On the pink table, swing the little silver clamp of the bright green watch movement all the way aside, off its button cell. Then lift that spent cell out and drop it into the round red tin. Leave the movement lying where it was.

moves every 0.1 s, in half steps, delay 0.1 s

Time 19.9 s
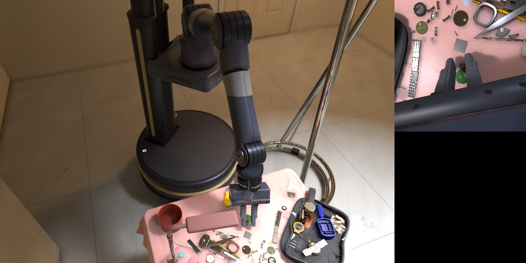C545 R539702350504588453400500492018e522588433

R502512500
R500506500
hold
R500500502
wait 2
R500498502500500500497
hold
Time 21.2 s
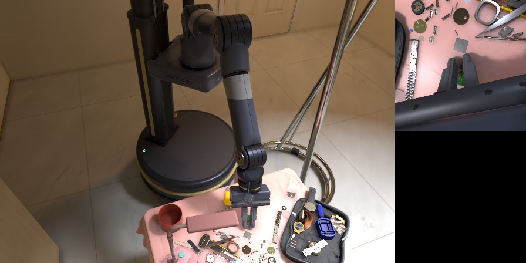C545 R540705349504588453400500492012e523590432

hold
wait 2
R500494500
R500490500
R500488502
R497486503
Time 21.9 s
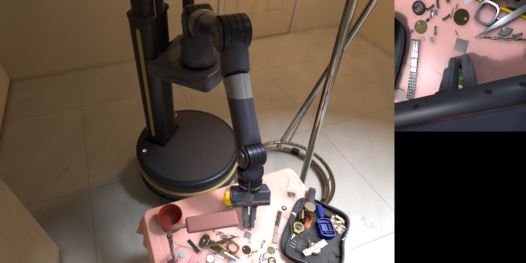C545 R540704349504588453400500492009e523590432

R494482501
R490480500
R488484499
R492490500
hold
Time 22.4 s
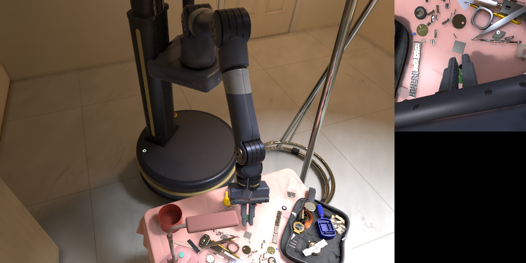C545 R538700349504588453400500492009e521587433

hold
hold
hold
hold
hold
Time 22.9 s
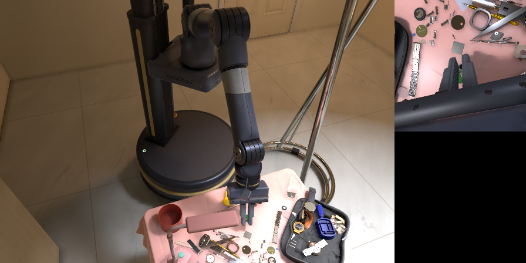C545 R537700349504588453400500492009e521586433

R491478502500504500500
R483458504500508500500
R466450504500512500500
R449452506500514500500
R428454509500516500500
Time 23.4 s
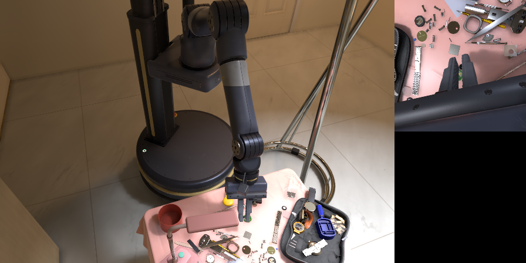C545 R535694349502588453400500496009e519581435

R413462510500518500500
R405470510500520500500
R405478510500520502500
R403486509500520502500
R403496509500520500500
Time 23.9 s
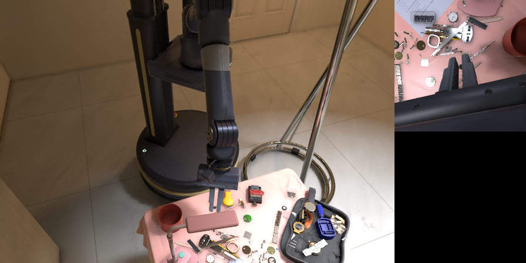C545 R510683352493588453401500515009e508572438

R400506506500520500500
R404516505500520500500
R423528504500518500500
R440534500500514502500
R466534496500510502500
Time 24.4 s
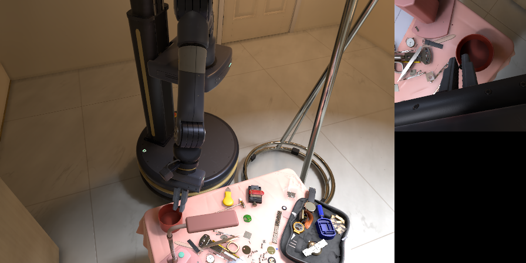C545 R485687353485588456405501532009e497573437

R483530496500508500500
R494518499
hold
hold
hold
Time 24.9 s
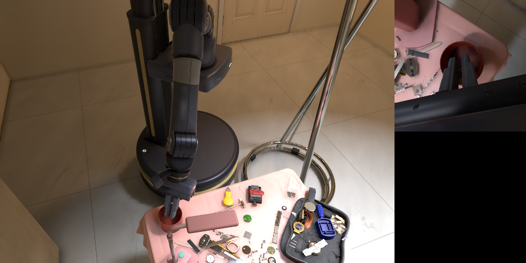C545 R480693352483588456407500538009e494579434

hold
hold
R502498500
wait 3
R500498500500500500508
hold
hold
R501498502
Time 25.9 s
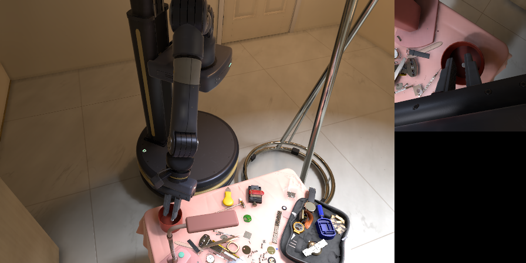C545 R480693352483588457407500538017e495579434

R501494502500500500524
R501486502
R501476504
R501466506
R502462509
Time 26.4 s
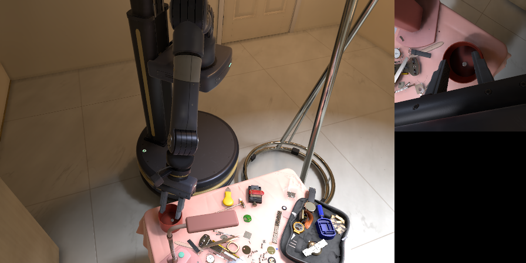C545 R480691352483588456407500538041e495577435

R504460509
R504466507
R502476507
R501488504
R501494502
